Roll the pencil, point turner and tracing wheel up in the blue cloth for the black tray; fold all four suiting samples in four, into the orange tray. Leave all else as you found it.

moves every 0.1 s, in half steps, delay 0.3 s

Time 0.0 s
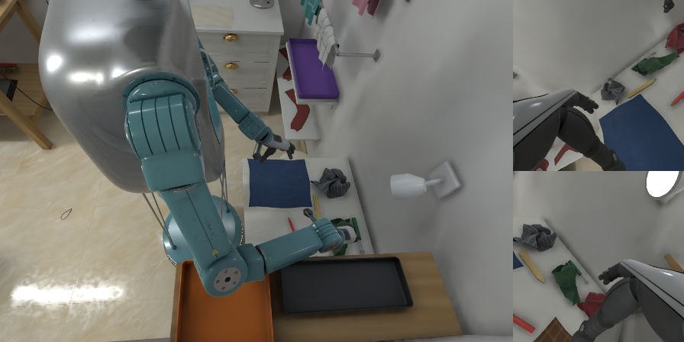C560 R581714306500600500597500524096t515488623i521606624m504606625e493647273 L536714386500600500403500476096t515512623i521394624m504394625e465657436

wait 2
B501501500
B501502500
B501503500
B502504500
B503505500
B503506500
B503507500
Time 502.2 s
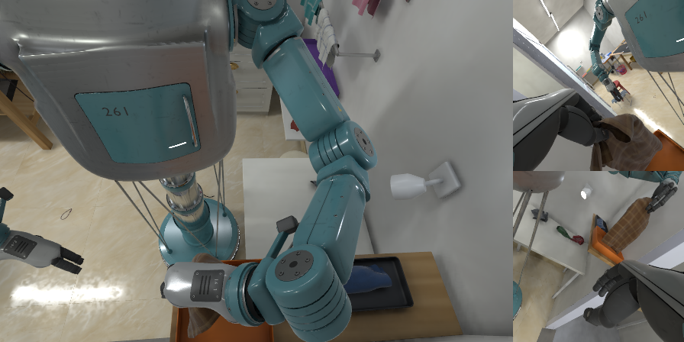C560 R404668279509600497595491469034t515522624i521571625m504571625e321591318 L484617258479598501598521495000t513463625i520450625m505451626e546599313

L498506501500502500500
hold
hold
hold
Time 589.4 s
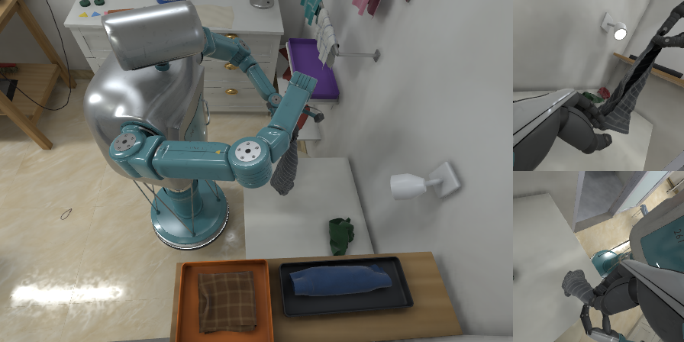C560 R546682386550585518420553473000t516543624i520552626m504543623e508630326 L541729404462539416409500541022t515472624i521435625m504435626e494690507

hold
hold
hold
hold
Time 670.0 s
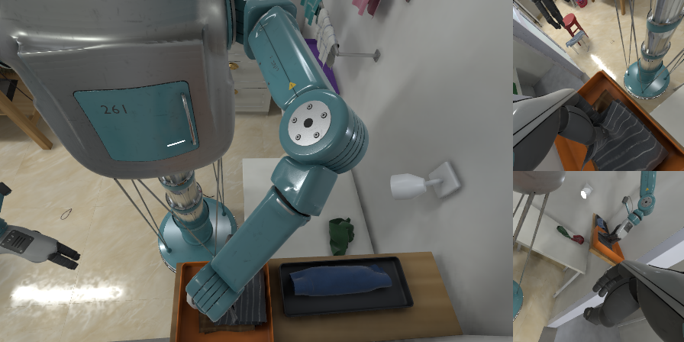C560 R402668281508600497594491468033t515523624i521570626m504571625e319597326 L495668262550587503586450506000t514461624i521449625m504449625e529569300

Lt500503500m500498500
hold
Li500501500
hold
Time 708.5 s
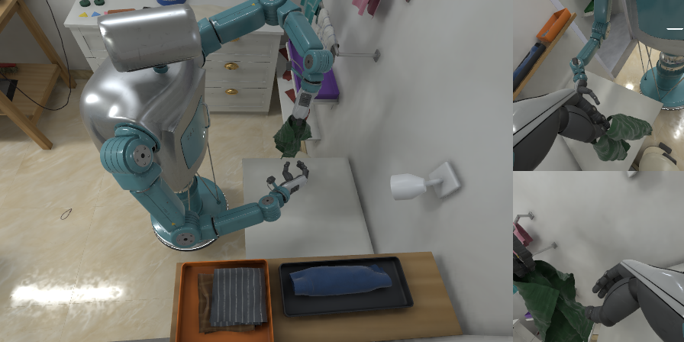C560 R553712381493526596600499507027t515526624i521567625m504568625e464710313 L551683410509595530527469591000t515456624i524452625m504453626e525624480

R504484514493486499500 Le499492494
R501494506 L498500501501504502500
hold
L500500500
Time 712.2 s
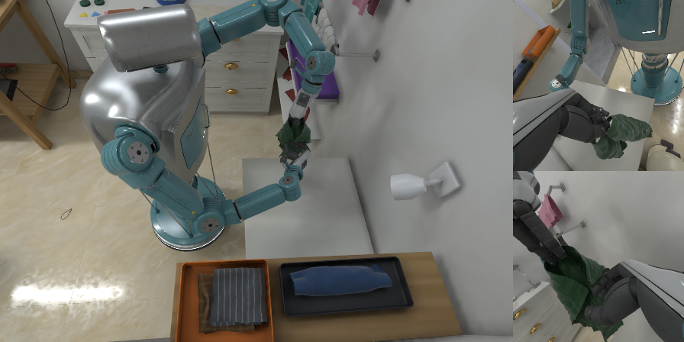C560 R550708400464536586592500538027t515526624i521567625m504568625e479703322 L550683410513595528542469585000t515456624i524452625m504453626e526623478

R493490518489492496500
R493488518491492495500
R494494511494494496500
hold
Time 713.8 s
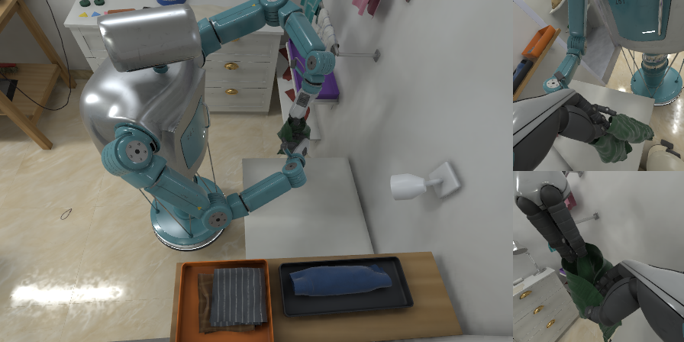C560 R548706405458545579588500547027t515526624i521567625m504568625e484699324 L550683410513595528542469585000t515456624i524452625m504453626e526623478

hold
hold
hold
hold
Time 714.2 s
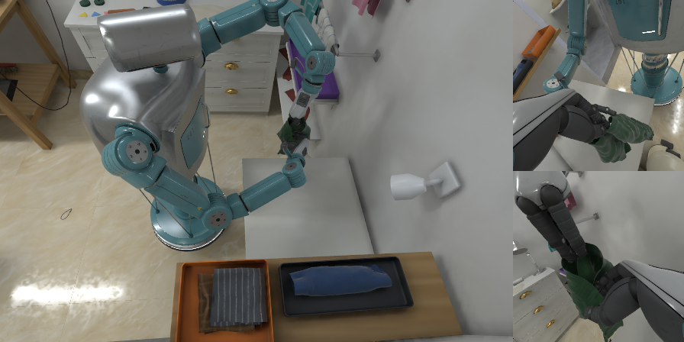C560 R548706405458545579588500547027t515526624i521567625m504568625e484699324 L550683410513595528542469585000t515456624i524452625m504453626e526623478

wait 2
R496500500t500501500i500499500
R491500500t501504500i500498500m500499500
R490500498t500501500i500499500m500498500
R490498498t500502500m500499500
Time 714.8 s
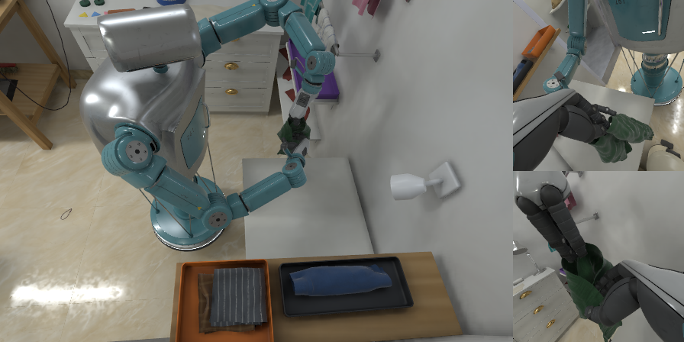C560 R548706405458545579588500547027t515526624i521567625m504568625e483699323 L550683410513595528542469585000t515456624i524452625m504453626e526623478

R492494501t501507498i500495499m500497499
R493492505t500499500i501500500m500499500
R497488508t500505499i500497499m500498499
R497488508t499497502i500501501m500499501
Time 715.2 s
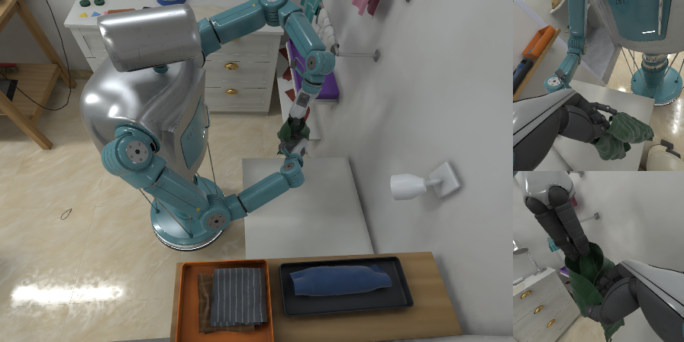C560 R546705405459545579588500547023t515528624i521566625m504566625e482700322 L550683410513595528542469585000t515456624i524452625m504453626e526623478

R498492505t500501500i500499500m500499500
Rt501507498i500495499m500497499
Rt500499500i500500501m500501500
Ri500502501m500501501
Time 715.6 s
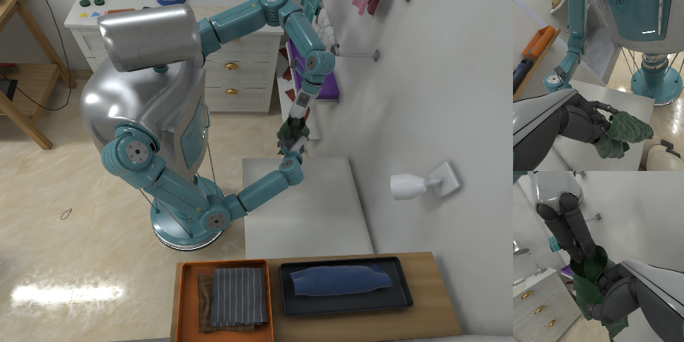C560 R545703406458546579588500547019t515531624i521564625m504564625e482700322 L550683410513595528542469585000t515456624i524452625m504453626e526623478

Ri500503501
hold
hold
hold
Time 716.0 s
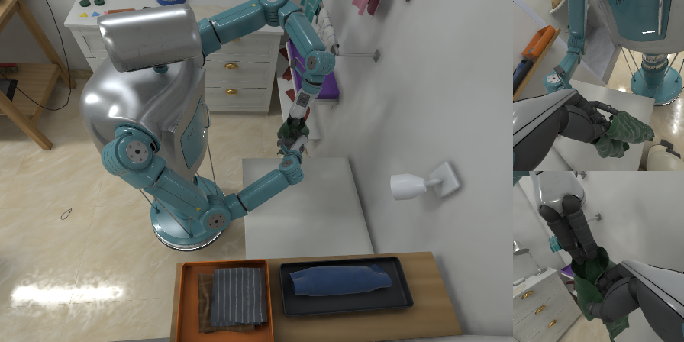C560 R545703406458545579588500547018t515531624i521564626m504564625e483700322 L550683410513595528542469585000t515456624i524452625m504453626e526623478

hold
hold
hold
hold
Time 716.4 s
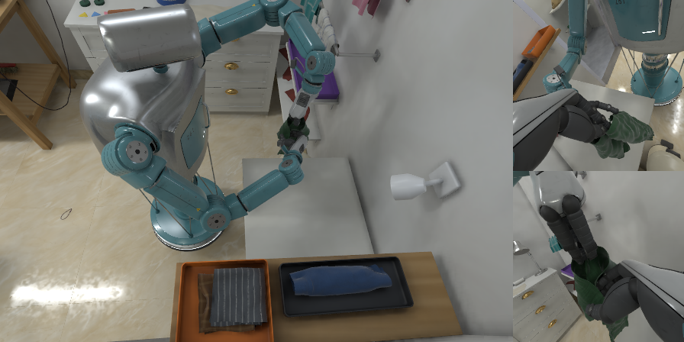C560 R545703406458545579588500547020t515530624i521564626m504565626e483700322 L550683410513595528542469585000t515456624i524452625m504453626e526623478

hold
hold
Rt500505501i500494500m500494500
hold
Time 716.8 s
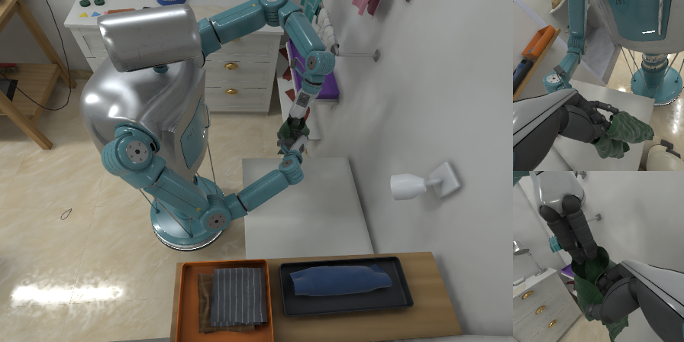C560 R545703406458545579588500547020t515530624i521564626m504565626e483700322 L550683410513595528542469585000t515456624i524452625m504453626e526623478

R501500502t500505500i500494500m500494500
Rt500507499i500494499m500494499
Ri500494500m500494500
Rt500505500i500494500m500494500
Rt500504500i500495500m500495500
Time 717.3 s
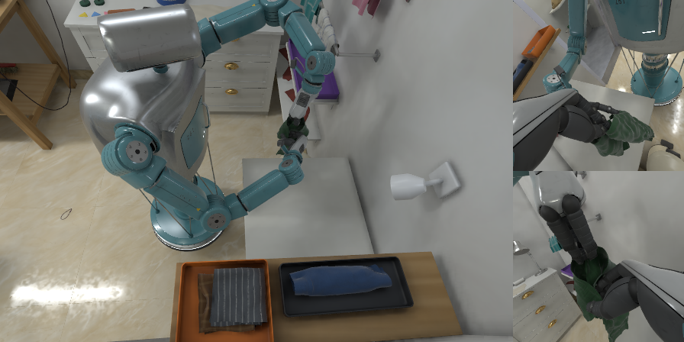C560 R545703406458545579588500547007t515535625i521557626m504558626e483700323 L550683410513595528542469585000t515456624i524452625m504453626e526623478

Rt500504500i500494499m500494499
Rt500506499i500494498m500494499
Rt500506499
Rt501509497i499493498m500497498
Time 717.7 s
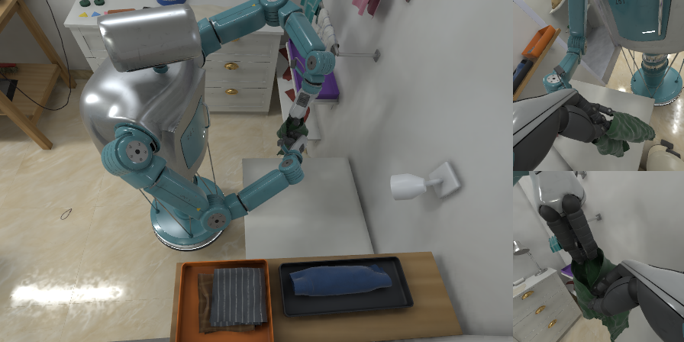C560 R545703406458545579588500547000t515539625i521553626m504551626e483700323 L550683410513595528542469585000t515456624i524452625m504453626e526623478

Rt502516494i498490496m501496497
Rt502521492i498486495m501494496
hold
hold
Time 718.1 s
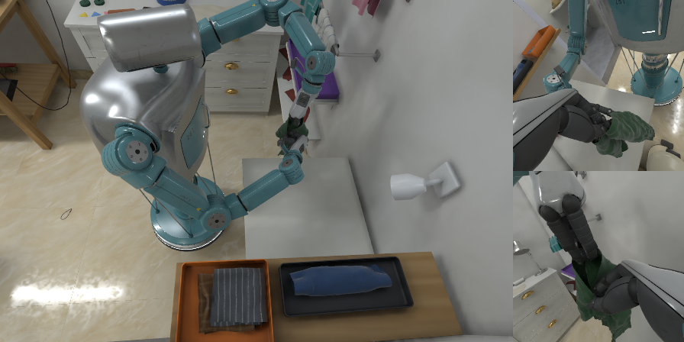C560 R545703406458545579588500547000t515539625i521551626m504549625e483700323 L550683410513595528542469585000t515456624i524452625m504453626e526623478

hold
R501502502
hold
hold
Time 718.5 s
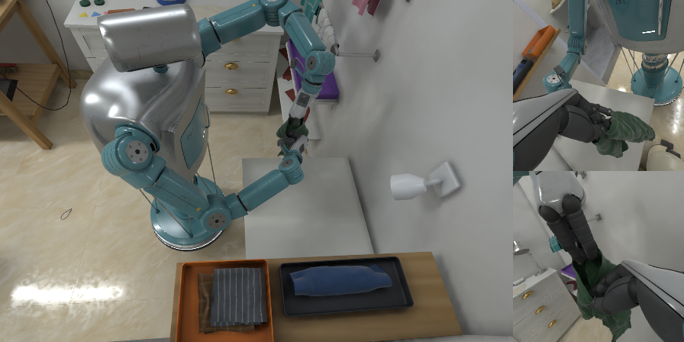C560 R545703406458545579588500547000t515540625i522550626m504549625e483700323 L550683410513595528542469585000t515456624i524452625m504453626e526623478

R501500502
hold
R501500502
R501502502
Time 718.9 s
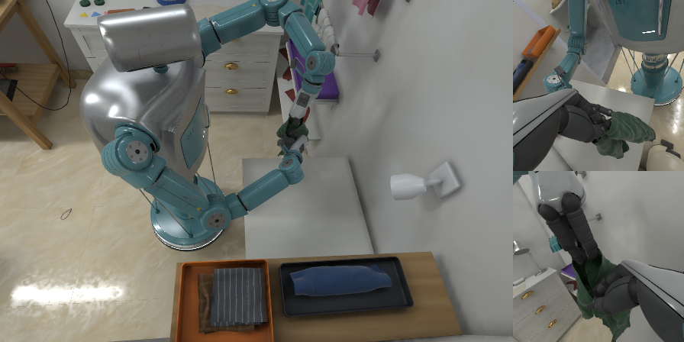C560 R545703407458545579588500547000t515540625i522550626m504549625e483700323 L550683410513595528542469585000t515456624i524452625m504453626e526623478

R501502502
hold
R501500502
hold
hold
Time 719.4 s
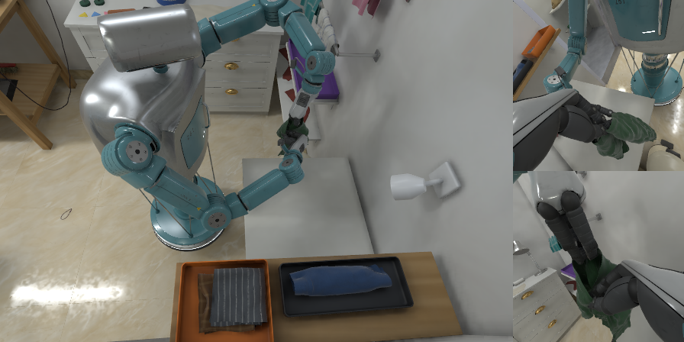C560 R545703407458545579588500547000t515540625i522550625m504549625e483700323 L550683410513595528542469585000t515456624i524452625m504453626e526623478

hold
hold
R499496483495506498500
R498494466489512496500
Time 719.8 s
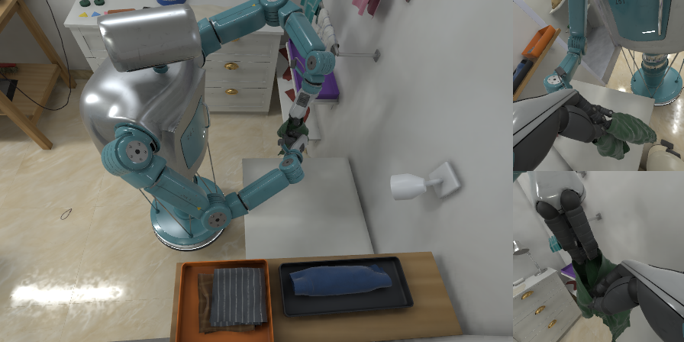C560 R546703407458545579588500547000t515540625i522550625m504549625e483700324 L550683410513595528542469585000t515456624i524452625m504453626e526623478

R499494457487514495500
R498494461486514493500
R501488467482516493500
R502482471477516493500
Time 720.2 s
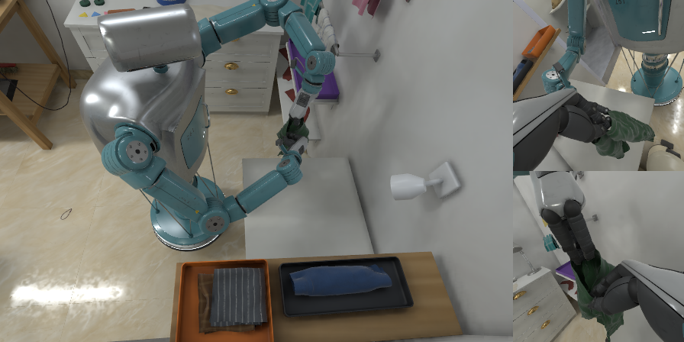C560 R546703402465551579591500541000t515540625i522550626m504549625e481700318 L550683409513595528542469585000t515456624i524452625m504453626e526623478

R503478472475516493500
R503480472473514494500
R503480472473514492500
R502482475474514492500
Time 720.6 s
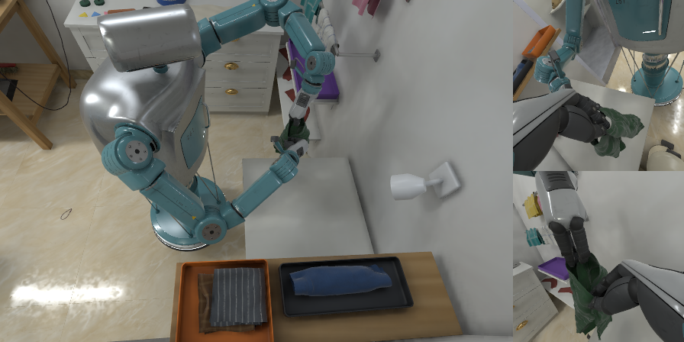C560 R546699396477564573595500530000t515540625i522550626m504549625e481697311 L550683409513595528542469586000t515456624i524451625m504453626e526623478

R501490482483510496500
R501498488493504499500
L502500504502502499500
hold
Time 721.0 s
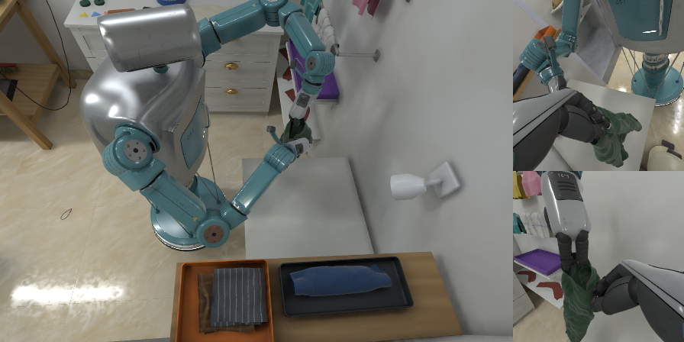C560 R547696391487576563598500520000t516540625i523552626m504549625e483692309 L550683409513595527542470586000t515456624i525449626m504452626e526623478

hold
hold
hold
hold
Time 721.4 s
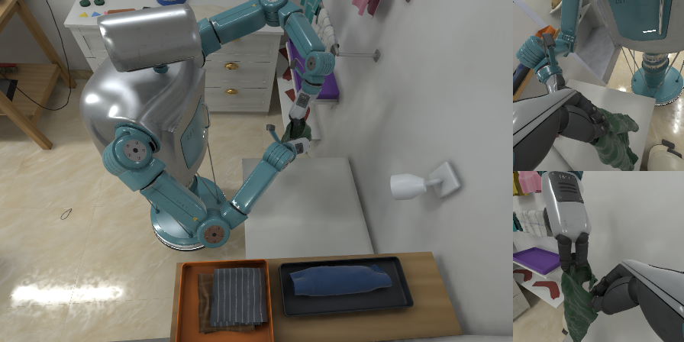C560 R547696391487577563598499520000t516540625i523552626m504548625e483692308 L550683409514595528542469585000t515455624i525449626m504452626e526623478

L500498504
hold
hold
hold
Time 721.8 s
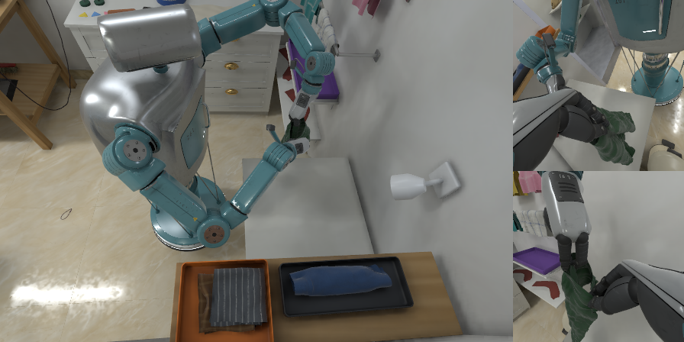C560 R547696391487577563598499520000t516540625i523552626m504548625e483692308 L550683409514595528542469585000t515455624i525449626m504452626e526623478

hold
hold
hold
hold
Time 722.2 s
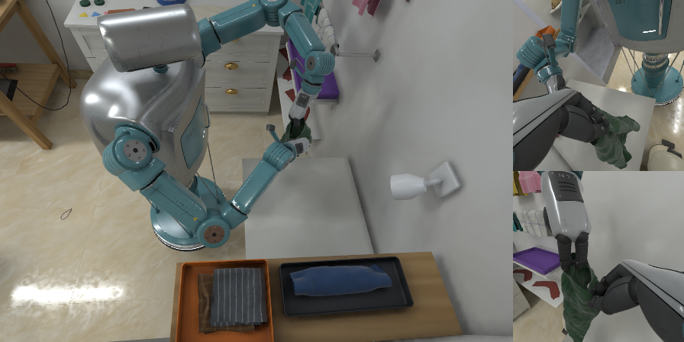C560 R547696391487577563598499520000t516541625i523552626m504548625e483692308 L550683409514595528542469585000t515455624i525449626m504452626e526623478

hold
hold
hold
hold
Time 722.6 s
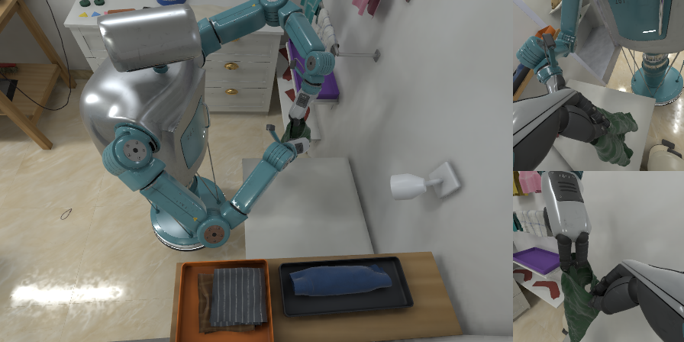C560 R547696391487577563598499520000t516541625i523552626m504548625e483692308 L550683409514595528542469585000t515455624i525449626m504452626e526623478

hold
hold
hold
hold
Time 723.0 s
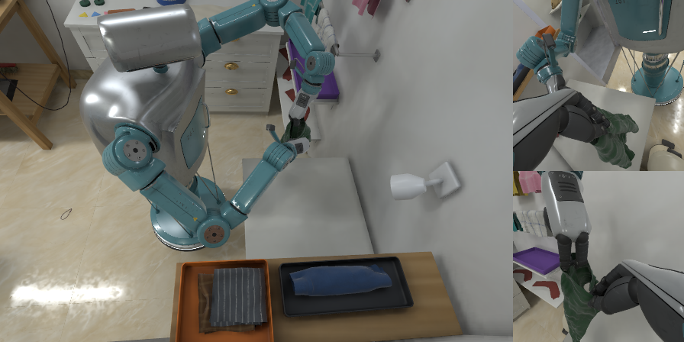C560 R547696391487577563598499520000t516541625i523552626m504548625e483692308 L550683409514595528542469585000t515455624i525449626m504452626e526623478

hold
hold
hold
hold
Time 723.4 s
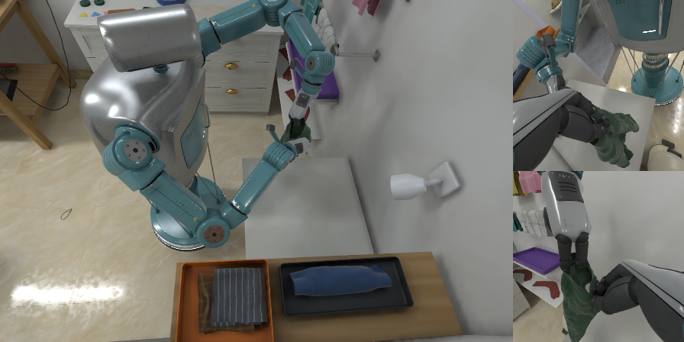C560 R547696391487577563598499520000t516541625i523552626m504548625e483692308 L550683409514595528542469585000t515455624i525449626m504452626e526623478

hold
hold
hold
hold
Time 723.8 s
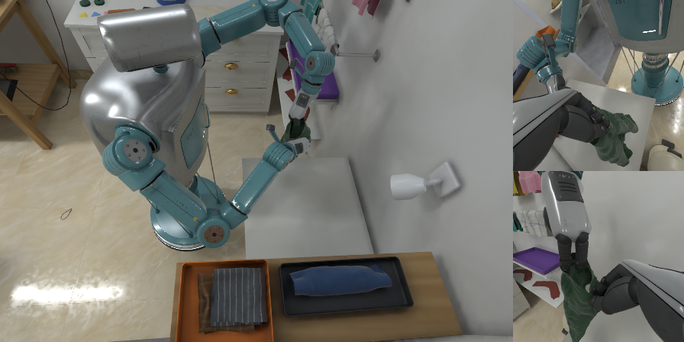C560 R547696391487577563598499520000t516541625i523552626m504548625e483692308 L550683409514595528542469585000t515455624i525449626m504452626e526623478

hold
hold
hold
hold
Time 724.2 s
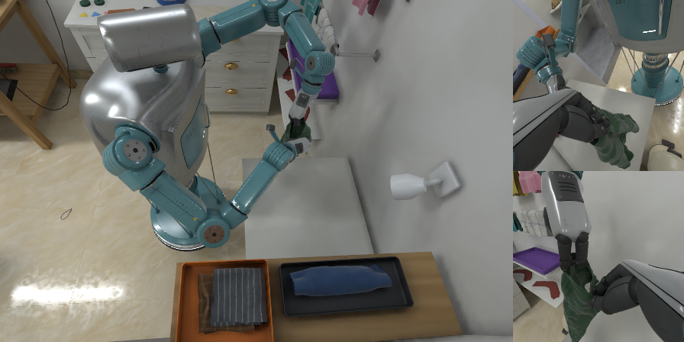C560 R547696391487577563598499520000t516541625i523552626m504548625e483692308 L550683409514595528542469585000t515455624i525449626m504452626e526623478

hold
hold
hold
hold
R503500497498500501500 L502500505500486504500
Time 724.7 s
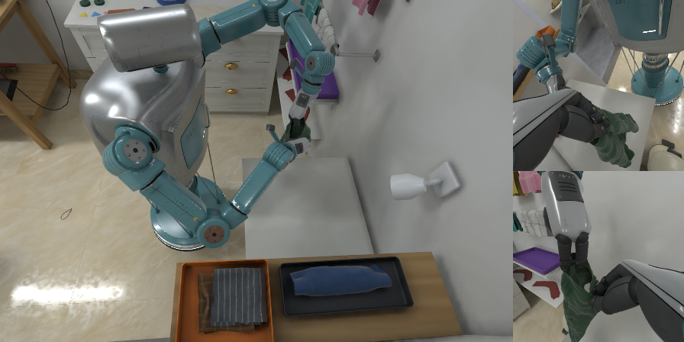C560 R547696391487577563598499520000t516541625i523552626m504548625e483692308 L550683409514595528542469585000t515455624i525449626m504452626e526623478

R504498498496500500500 L503500507501474506500
R503496501494500501500 L505500507501468508500
R503496501494500501500 L504500505500468509500
R503496501495500498500 L504500505500466509500
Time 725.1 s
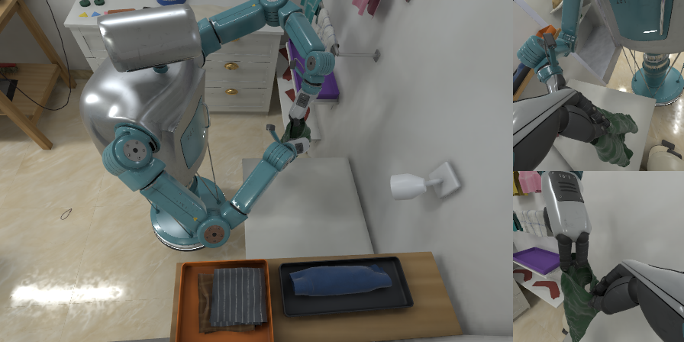C560 R547695391487577563598500520000t516541625i523552626m504548625e484692309 L550683409510595528537470588000t515455624i525449626m504452626e525623479

R503496503495498498500 L504502505500466509500
R502494505496498500500 L502502505500466509500
R502492505494500501500 L504502505499466507500
R502492504493500499500 L503502503499468507500
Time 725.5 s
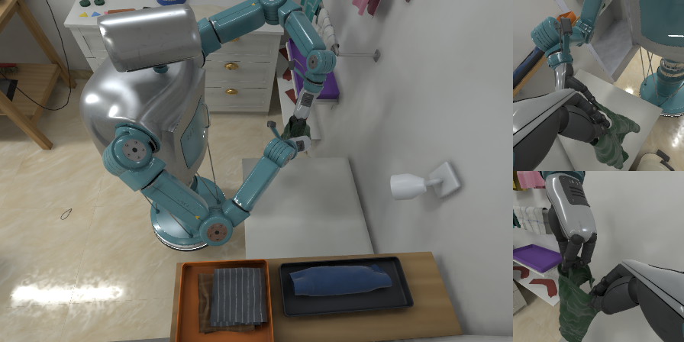C560 R548694391488580559598500520000t516541625i523552626m504548625e486690310 L551684410498596529517472594000t515455624i525450626m504452626e525622480

R502494504495500498500 L503500503500468509500
R504494505496500500500 L502500504500466509500
R502494505496500500500 L503502503499466507500
R502492505495500498500 L503502503499468507500
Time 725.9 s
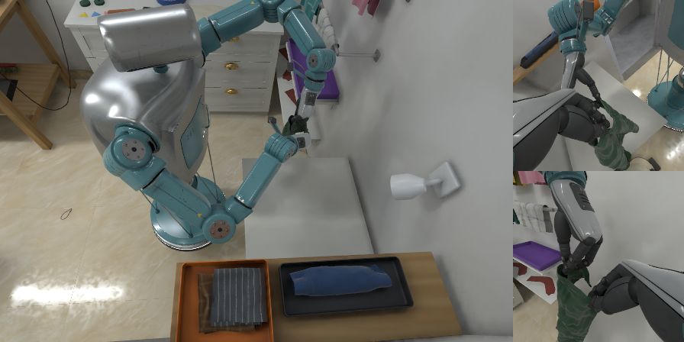C560 R548693392489582556598500520000t516541625i522551626m504548625e488688311 L551684410486595526496473596000t515455624i525450626m504453626e524622482

R502492504495498498500 L503502503499468507500
R503492503490496502500 L502502505497468508500
R503490503486496504500 L501502506492470508500
R503488503485494505500 L501504508492470508500
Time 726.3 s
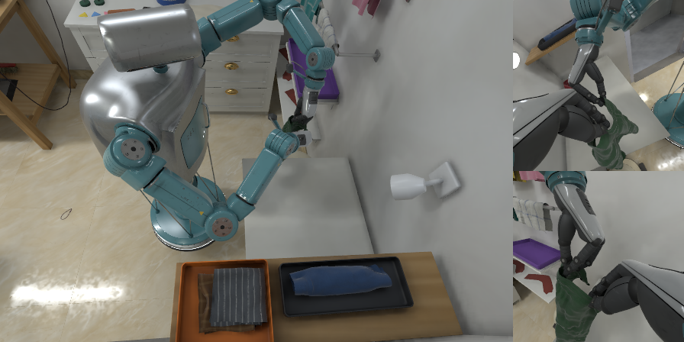C560 R549692393489584553598500520000t516541625i522551626m504548625e490686312 L551684411474594521474473593000t516455624i525450626m504453626e522620484

R503488501485494506500 L501504506492470508500
R503488501485494506500 L502502505492472508500
R503488503485494505500 L502502505492472508500
R503488503485494505500 L501504508492470508500
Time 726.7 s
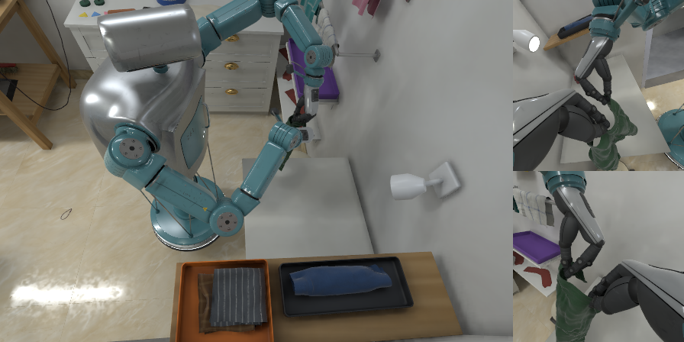C560 R550690393485589544597505524000t516541625i522551626m504548625e494680315 L551685412465593510455474586000t516455624i525450626m504453626e520621489

R503488501486494504500 L501504506492470508500
R503488501486494504500 L501504506492472508500
R503488501485494505500 L501502506492472508500
R503488503485496505500 L499504507492470508500
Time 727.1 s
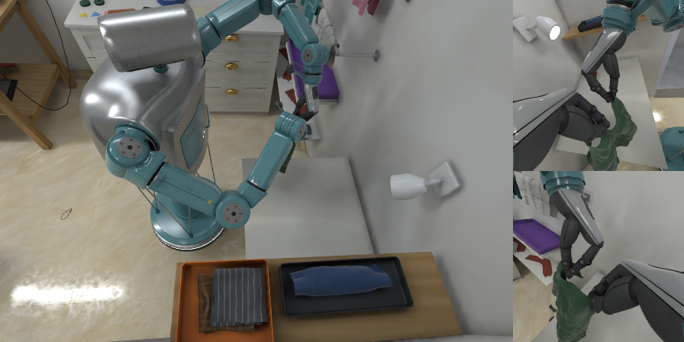C560 R550687393480592533596511527000t516541625i522551626m504548625e498674318 L551686413459591496439476576000t516455624i525450626m504453626e518621493

R503488503485496505500 L499504507492470508500
R503488501485494506500 L501504506492470508500
R503490501485494506500 L501502506492470508500
R503490503485494505500 L501502506494472507500
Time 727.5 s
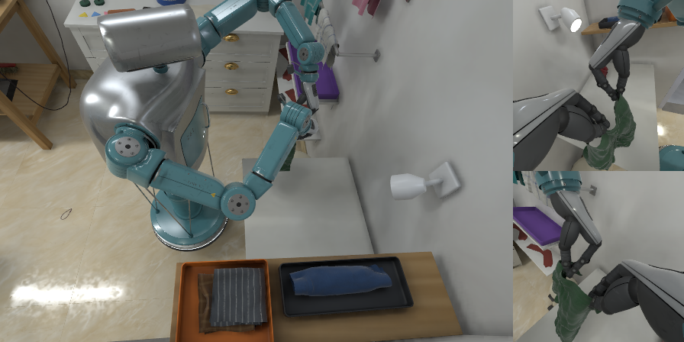C560 R551685393476594522594517529000t516541625i522551626m504548625e502668322 L551686413456588482426476563000t516455624i525450626m504453625e515620497

R503490503486494504500 L499504507494474507500
R501492502492496501500 L500502504495482504500
hold
hold
